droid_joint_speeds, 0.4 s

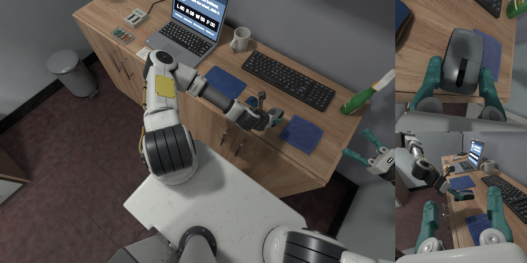R joints 72 59 47 108 -139 -71 -146, 434 -196 257, 21 98 -7, 97 -19 15, 72. L joints 55 95 62 130 -163 53 -67, 456 41 90, 69 -30 -66, -1 -92 40, 53. Torso joints 713. Camera -11 38 792, 32 25 -91, 62 -78 0

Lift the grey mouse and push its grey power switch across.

[0.00, 0.00, 0.00, 0.00, 0.00, 0.00, 0.00, 0.00, 0.29, 0.20, 0.10, 0.05, 0.11, -0.37, 0.20, 0.39, 0.000]
